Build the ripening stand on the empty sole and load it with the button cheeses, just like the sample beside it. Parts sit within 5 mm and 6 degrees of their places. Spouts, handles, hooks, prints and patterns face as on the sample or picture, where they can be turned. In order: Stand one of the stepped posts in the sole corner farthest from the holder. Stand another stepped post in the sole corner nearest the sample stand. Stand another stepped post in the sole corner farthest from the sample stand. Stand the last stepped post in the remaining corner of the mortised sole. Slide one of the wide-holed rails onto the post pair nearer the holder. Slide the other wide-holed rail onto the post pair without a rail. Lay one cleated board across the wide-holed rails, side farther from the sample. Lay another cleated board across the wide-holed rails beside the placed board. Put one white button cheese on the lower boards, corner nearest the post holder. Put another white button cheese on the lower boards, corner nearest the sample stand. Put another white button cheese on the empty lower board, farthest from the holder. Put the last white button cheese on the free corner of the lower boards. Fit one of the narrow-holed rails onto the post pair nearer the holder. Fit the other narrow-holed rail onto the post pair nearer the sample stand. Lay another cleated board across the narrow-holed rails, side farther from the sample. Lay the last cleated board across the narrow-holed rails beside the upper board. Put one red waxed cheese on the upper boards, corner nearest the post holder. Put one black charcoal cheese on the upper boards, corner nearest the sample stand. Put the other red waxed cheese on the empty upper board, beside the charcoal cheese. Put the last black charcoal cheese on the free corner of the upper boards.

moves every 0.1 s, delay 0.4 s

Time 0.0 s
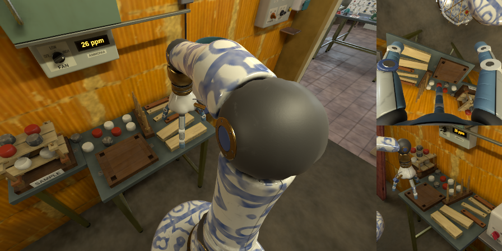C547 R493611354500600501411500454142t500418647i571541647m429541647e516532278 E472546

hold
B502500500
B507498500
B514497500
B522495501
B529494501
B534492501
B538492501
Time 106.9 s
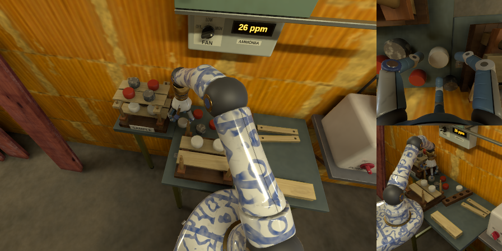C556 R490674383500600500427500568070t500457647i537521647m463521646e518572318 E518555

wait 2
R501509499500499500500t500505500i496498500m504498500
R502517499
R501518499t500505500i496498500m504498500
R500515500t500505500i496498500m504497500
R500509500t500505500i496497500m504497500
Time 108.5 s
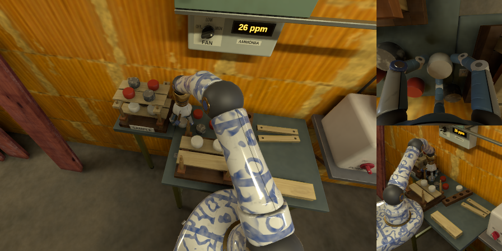C556 R491683383500600500427500568050t500468647i529517647m471517647e517577320 E518555

R500469499
R500459499
R501451498500501500500
R502447495500502500500
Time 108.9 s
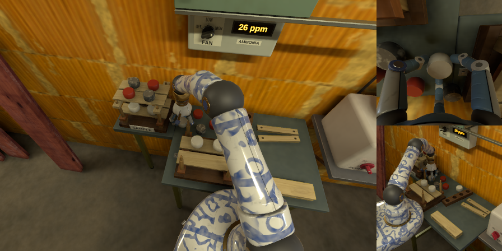C556 R491681383500600500427500568049t500469646i529517646m471516646e517576319 E518555

R503446488500504500500
R504449481499506500500
R506454473499508500500
R508459466499510500500
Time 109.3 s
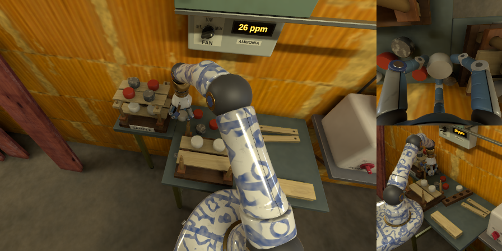C556 R491668383500600500427500568049t500469646i529517646m471516647e519568315 E518555

R510468458499513500500
R512477453499515499500
R513489449499516499500
R513499448499517500500
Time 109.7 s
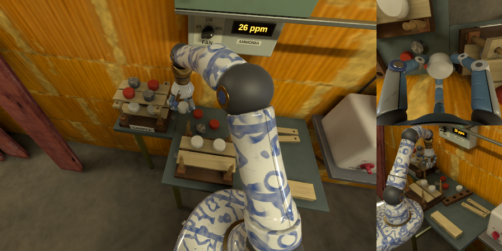C556 R492646377500600500432499573049t500469646i529517646m471516647e522554304 E518555

R513510448499517500500
R512519450499516499500
R510528455499514499500
R509535462499512500500i495496498m506497498
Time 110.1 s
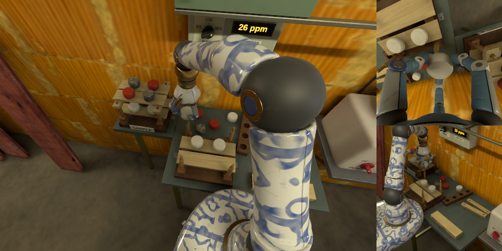C556 R497633356500600501450499586049t500469646i529517646m471516647e527540287 E518555

R508541471499509500500
R505543481499506500500
R503536491
R501526497500501500500
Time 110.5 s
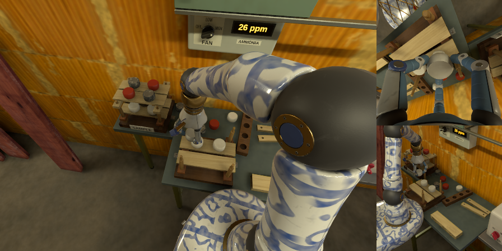C556 R502641335500600501471499596049t500469646i529517646m471516647e530534273 E518555

R501516499
R500511499
R500506500
hold
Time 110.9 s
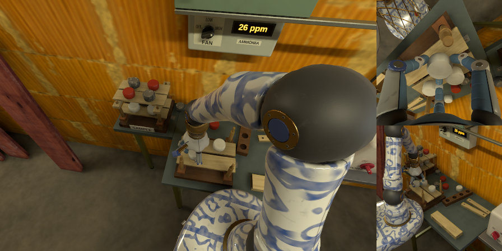C556 R504658326500600500480500598049t500468646i529516646m472516646e528535277 E518555

hold
hold
hold
hold
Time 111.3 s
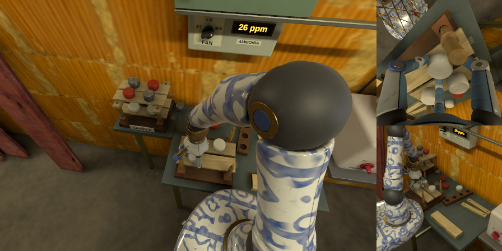C556 R504664326500600500480500598049t500468646i529516646m472516646e526537281 E518555

hold
R500501500t500502500i497499500m502499500
R500502500t500501500i499500500m501500500
Rt500499500i501500500m499500500
R500500500t500498500i502501500m499501500
Rt500497500i502501500m498501500
R500497500t500497500i502501500m497502500
R500489500t500492500i506504500m493504500
R500478501
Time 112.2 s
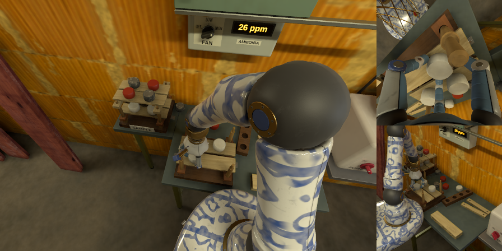C556 R504664326500600500480500598051t500468646i530516646m471517646e526537281 E518555

R501464501t500495500
R502453502
R505449506t500499500
R510451513499501500500t500499500
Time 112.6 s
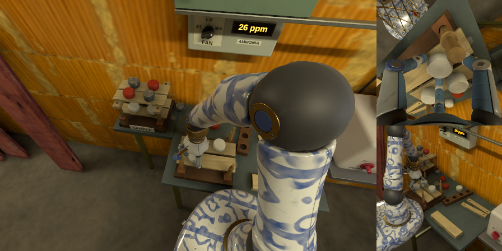C556 R504662326500600500480500598059t500463647i533518646m467519646e527537280 E518555

R517460523
R524471532499502500500
R530485539500502500500
R533498542500502499500
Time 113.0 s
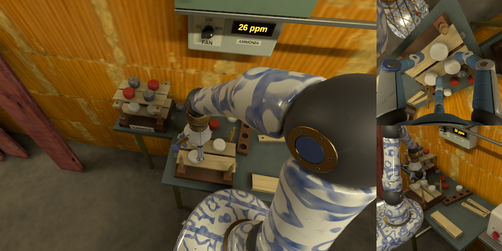C556 R505644328500600501480499598068t500458647i537521646m464521646e532532269 E518555

R533509542500502499500
R533516541e497513535
R532522540501502500500
R530526538501502500500
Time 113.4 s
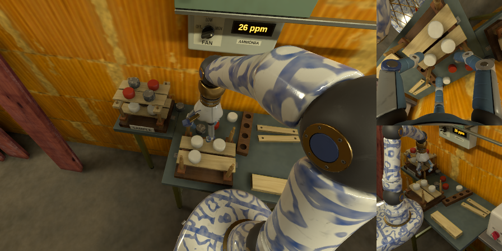C556 R515631340499600500483500599069t500457646i537521646m463521646e535532270 E518555

R529531536501502500500
R527535534
R525538532501502499500
R524539530
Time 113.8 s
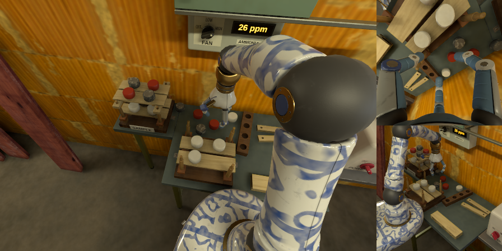C556 R529637357500600499485501599069t500457646i537521646m463521646e534538285 E518555

R523540529501501500500
R523541529502502500500
R523539529
R522534528501501500500
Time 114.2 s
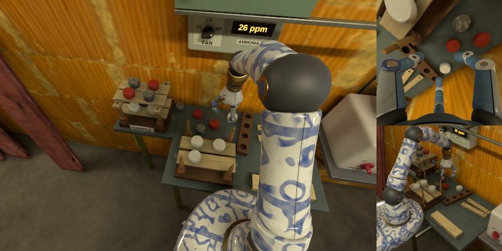C556 R541651371500600499488501599069t500457646i537521646m463521646e537549302 E518555

R517524522501501500500
R511515515
R505507508
R502503504
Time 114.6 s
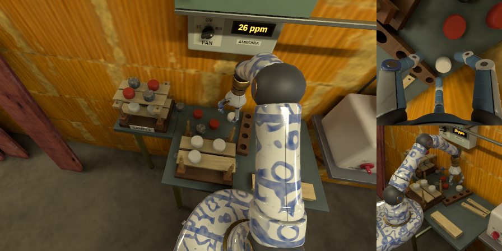C556 R551668384500600499490501599069t500457646i537521646m463521646e542563315 E518555

hold
hold
hold
hold
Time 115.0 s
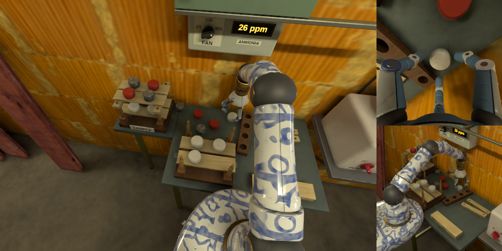C556 R556675391500600499491501600069t500457646i537521646m463521646e545573321 E518555

hold
R500508500t500505500i496498500m504498500
R500516501
R500518501t500505500i496498500m504498500
R500515500t500505500i496498500m504498500
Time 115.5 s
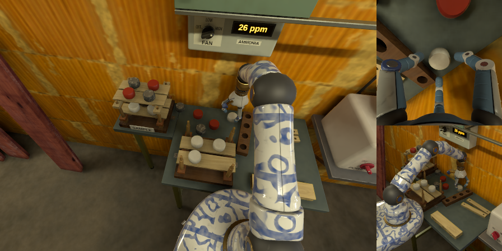C556 R557675391500600500491500600069t500457646i537521646m463521646e545573321 E518555

R500508499t500505500i496498500m504498500
Rt500505500i496498500m504498500
R500500500t500505500i496498500m504497500
Rt500505500i496498500m504497500
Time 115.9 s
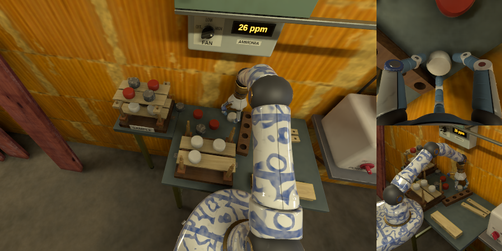C556 R556681392500600500491500600060t500463647i533519646m467519646e545576323 E518555

Rt500501500i498499500m502499500
Rt500504498i494497498m506497498
hold
R500499500i495497498
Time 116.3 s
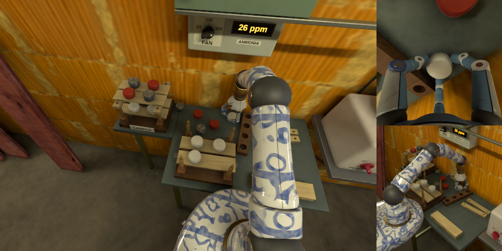C556 R556683392500600500491500600050t500468647i529517647m471517647e545577324 E518555

R500492499t500504499
R499484497
R495476489
R492470480
R489463474
R488457471
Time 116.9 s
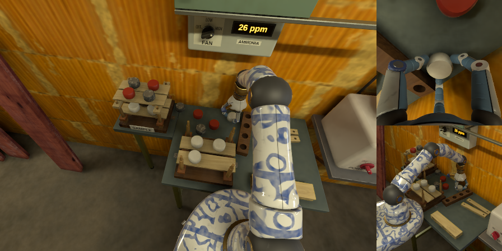C556 R556682391500600500491500600049t500468646i529517646m472517646e545576323 E518555

R488454470
R489453471
R489453472
R488454471
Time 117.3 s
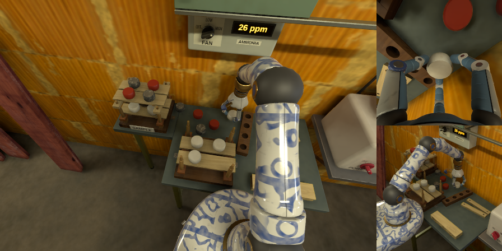C556 R554671386500600501491500600049t500468646i529517646m472517646e543564316 E518555

R487455469
R486458467
R485462463
R484466459
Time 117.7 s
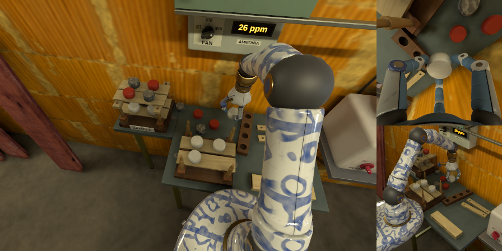C556 R548650372500600501491499600049t500468646i529517646m472517646e540548301 E518555

R482472455
R480480453
R480492452
R481504452
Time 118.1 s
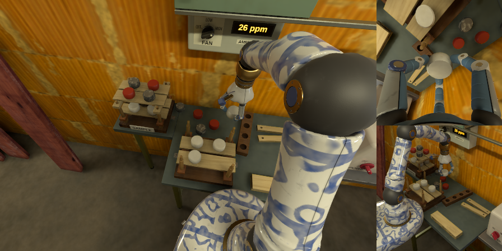C556 R543634360500600501491499600049t500468646i529517646m472517646e539537283 E518555

R483519457
R486532466
R491544478
R494550486
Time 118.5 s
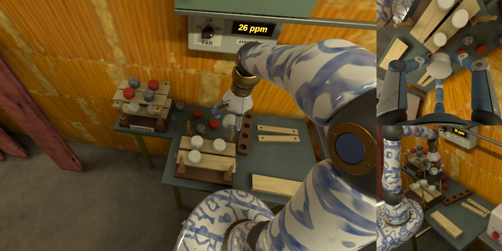C556 R534624338500600501491499600049t500468646i529517646m472517646e539530263 E518555

R498551493
R500549497
R500539499
R500528500
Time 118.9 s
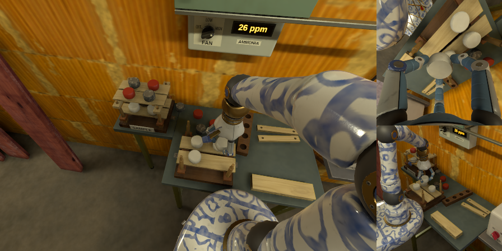C556 R528634325500600501491499600049t500468646i529517646m472517646e539529257 E518555

R500518500
R500511500
R500506500
hold
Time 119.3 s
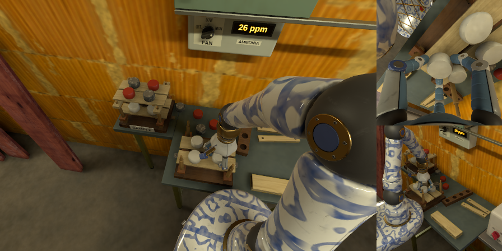C556 R527658322500600500491500600049t500468646i529517646m472517646e536532271 E518555

hold
hold
hold
hold
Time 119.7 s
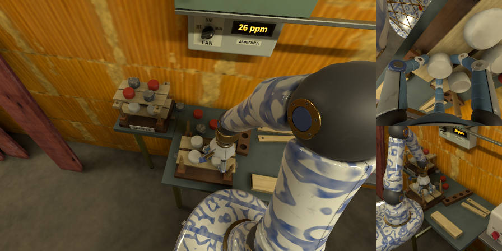C556 R527664322500600500491500600049t500468646i529517646m472517646e535534277 E518555

hold
R500501500t500502499i498498499m502498499
Rt500501500i499500500m501500500
Rt500499500i501501500m499501500
Rt500498500i501501500m499501500
R500500500t500497500i502501500m498501500
R500497500t500497500i503501500m497501500
R500488500t500495500i504502500m496502500
R501478500i502502500
R502466501
R504456503t500499500i501501500
R511454506499501500500
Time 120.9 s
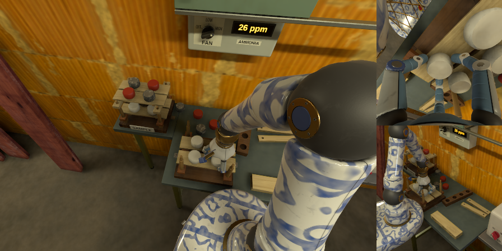C556 R527664322500600500491500600055t500465646i531518646m469518646e535534276 E518555

R521458510
R532470516500502500500
R540484521500502500500
R545498523499502500500
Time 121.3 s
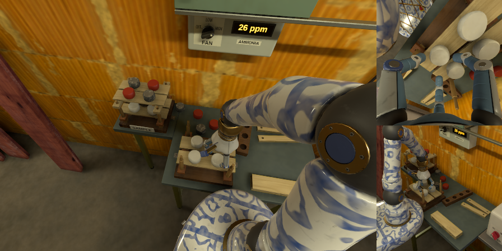C556 R528650322500600501491499600062t500461646i534520646m466520646e538531265 E518555

R548508524499502499500
R547515524500502499500
R545519523501502499500e505510535
R545523522501502499500
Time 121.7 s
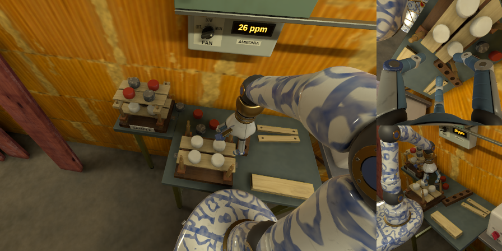C556 R540637329499600500493499600062t500461646i534520646m466520646e541530260 E518555

R543526521501502499500
R543528521
R542529521501502499500
R541531520
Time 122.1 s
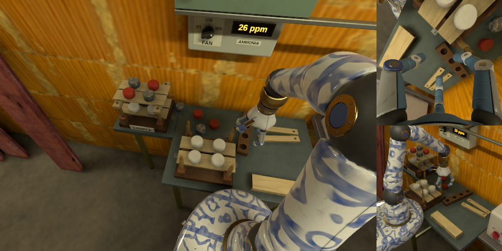C556 R560642338499600499496501600063t500461646i534520646m466520646e543533274 E518555

R540532520501502500500
R539533520501502500500
R538534519501502499500
R535534518501502499500
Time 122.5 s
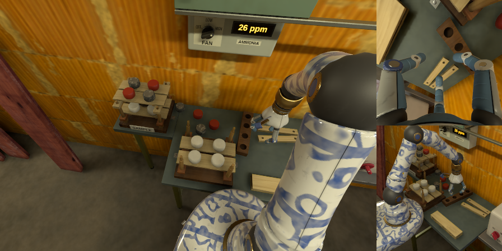C556 R578653347500600499499501600063t500461646i534520646m466520646e550541290 E518555

R531532516
R523526511
R513519507
R505510503
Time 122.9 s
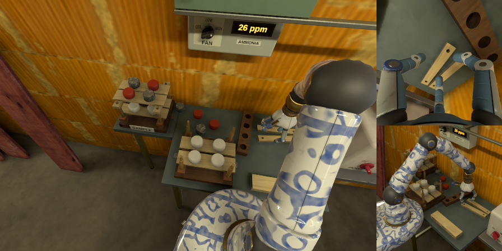C556 R595667355499600499501501600063t500461646i534520646m466520646e560553304 E518555

R502505501
R501501501
hold
R500499500500501500500
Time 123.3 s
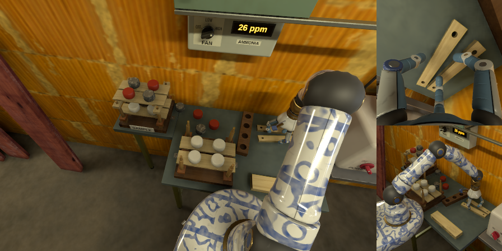C556 R605677360499600499502501600063t500461646i534520646m466520646e568564310 E518555

hold
R500500500
hold
hold
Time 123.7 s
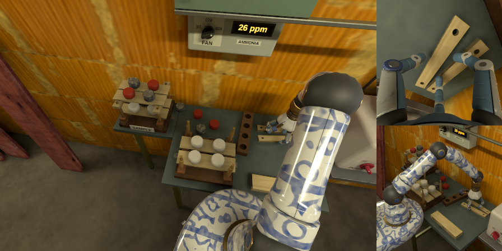C556 R606679360500600500502500600063t500461646i534520646m466520646e569565311 E518555

hold
R499500501500499500500t500504500i496498500m503498500
R499502502t500506499i493495499m508495498
R499505501t500501500i499499500m501499500
R500508500t500503500i497498500m504498500
R500511499t500500501i501501501m499501501
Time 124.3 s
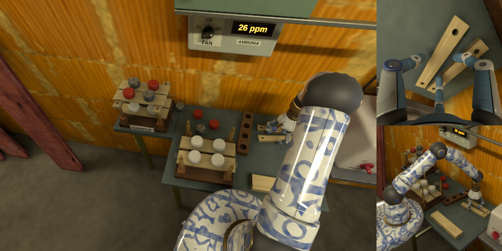C556 R606679360500600500503500600062t500461646i534520646m466520646e568565311 E518555

R500511500
R500507500t500499500
hold
hold
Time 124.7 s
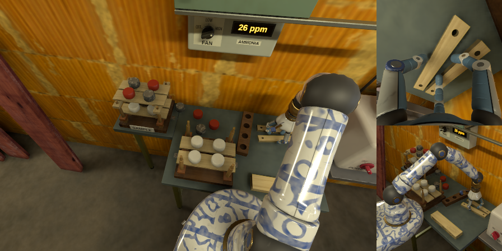C556 R606682361500600500502500600052t500466646i530517646m471517646e569566312 E518555

Rm499500500
Rt500502500i498498500m502499500
Rt500508500i493496500m507496500
Rt500501500i498499500m502499500
Rt500504499i494496498m506496498
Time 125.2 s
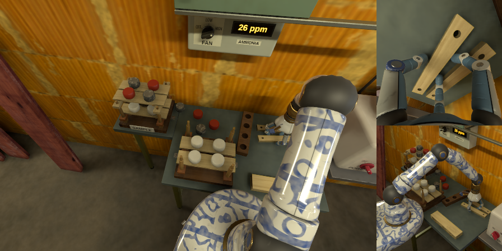C556 R606684361500600500502500600054t500465646i531518647m470517646e569568313 E518555

R500498500t500505498i493496497m507496497
R499490500t500506499i493496498m507496498
R497481498500498500500t500506499i496497499m504497499
R489470494500493500500m501497500
R480463490500488500500t500506498i499497500
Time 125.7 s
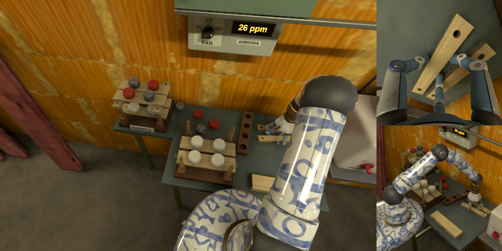C556 R606684361500600500502500600045t500469646i526515646m474515646e569568313 E518555

R473462486500484500500i500496500m501496500
R469465484500482500500
R467469483499481500500
R467472483499480500500
